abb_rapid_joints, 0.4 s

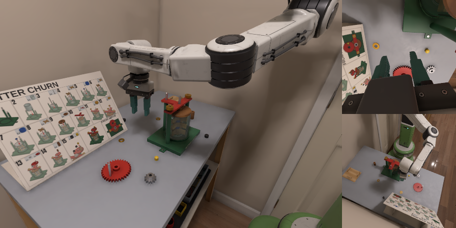R joints -76 73 90 83 -73 -88 67, 773 260 159, -1 0 -100, -97 -26 1, 43. Torso joints 580. Base. Camera 359 724 472, 45 -76 -46, -84 -53 6
MoveAbsJ [-75.7,72.6,90.5,83.0,-72.9,-87.9,67.3], vmax, fine, tool0;
g_MoveTo 42.9;
Set_torso [579.8];
Set_base [0.0,0.0,0.0];

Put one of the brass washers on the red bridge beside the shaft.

MoveAbsJ [-69.0,67.3,87.7,68.0,-67.9,-83.7,41.0], vmax, fine, tool0;
Set_base [0.0,-0.1,0.0];
